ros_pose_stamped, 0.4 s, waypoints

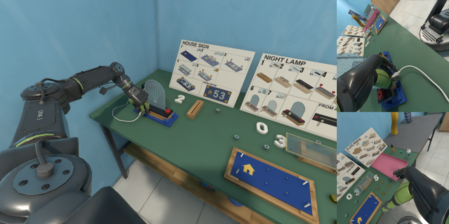R 321 -363 1107, 56 52 -65, 47 -84 -27, 96, tips 15 -12 123, 21 106 124, 4 106 125, -13 107 122, -28 104 102. L 432 508 820, 16 1 -99, -11 99 0, 7, tips 18 -36 124, 24 -59 125, 3 -56 125, -10 -43 56, -22 -42 51. Base. Head 39 41. Camera 83 53 1305, 59 47 -66, 63 -78 0
right_pose: {position: {x: 0.3206, y: -0.3632, z: 1.1074}, orientation: {x: -0.892, y: -0.173, z: -0.355, w: 0.222}}
right_gripper: {position: 0.0960}
right_thumb: {thumb_x: 0.0149, thumb_y: -0.0120, thumb_z: 0.1231}
right_index: {index_x: 0.0211, index_y: 0.1056, index_z: 0.1242}
right_middle: {middle_x: 0.0039, middle_y: 0.1063, middle_z: 0.1253}
right_ring: {ring_x: -0.0126, ring_y: 0.1067, ring_z: 0.1216}
right_little: {little_x: -0.0282, little_y: 0.1044, little_z: 0.1022}
left_pose: {position: {x: 0.4325, y: 0.5080, z: 0.8198}, orientation: {x: -0.056, y: 0.995, z: 0.002, w: 0.080}}
left_gripper: {position: 0.0066}
left_thumb: {thumb_x: 0.0177, thumb_y: -0.0358, thumb_z: 0.1240}
left_index: {index_x: 0.0241, index_y: -0.0590, index_z: 0.1254}
left_middle: {middle_x: 0.0028, middle_y: -0.0558, middle_z: 0.1249}
left_ring: {ring_x: -0.0099, ring_y: -0.0432, ring_z: 0.0558}
left_little: {little_x: -0.0218, little_y: -0.0420, little_z: 0.0506}
base: {forward: 0.0000, left: 0.0000, turn_left: 0.000}
head: {pan: 0.678, tilt: 0.721}

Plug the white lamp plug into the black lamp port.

right_pose: {position: {x: 0.3212, y: -0.3636, z: 1.1070}, orientation: {x: -0.892, y: -0.173, z: -0.354, w: 0.222}}
left_pose: {position: {x: 0.4405, y: 0.5107, z: 0.8200}, orientation: {x: -0.058, y: 0.995, z: 0.003, w: 0.083}}
left_gripper: {position: 0.0000}
left_thumb: {thumb_x: 0.0154, thumb_y: -0.0626, thumb_z: 0.1118}
left_index: {index_x: 0.0206, index_y: -0.0420, index_z: 0.1186}
left_middle: {middle_x: 0.0047, middle_y: -0.0421, middle_z: 0.1176}
left_ring: {ring_x: -0.0100, ring_y: -0.0435, ring_z: 0.0557}
left_little: {little_x: -0.0215, little_y: -0.0420, little_z: 0.0506}
base: {forward: 0.0001, left: 0.0002, turn_left: 0.000}
